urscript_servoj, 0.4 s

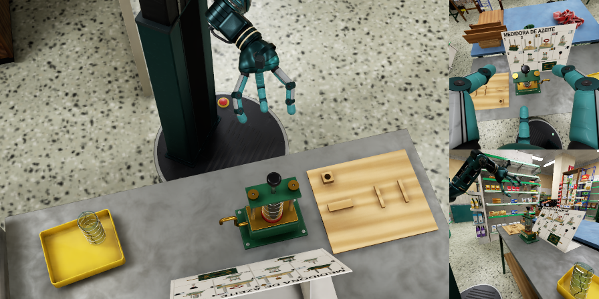R joints 72 -7 143 51 -74 107, 308 -317 418, 45 -61 -65, -88 -18 -44, 109, tips 0 -63 153, 54 31 153, -54 31 153. Torso joints 841. Base. Camera 599 -1050 1668, -23 42 -88, 90 42 -4
servoj([1.2497, -0.1273, 2.5005, 0.8979, -1.2868, 1.8633])
rq_move(67)
set_thumb([0.000, -0.063, 0.153])
set_index([0.054, 0.031, 0.153])
set_middle([-0.054, 0.031, 0.153])
set_torso([0.841])
set_base([0.000, 0.000, 0.0000])

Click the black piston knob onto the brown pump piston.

servoj([1.2507, -0.1371, 2.5053, 0.9021, -1.2789, 1.8498])
rq_move(0)
set_thumb([0.000, -0.085, 0.153])
set_index([0.073, 0.042, 0.152])
set_middle([-0.073, 0.042, 0.152])
set_base([0.000, 0.000, 0.0001])
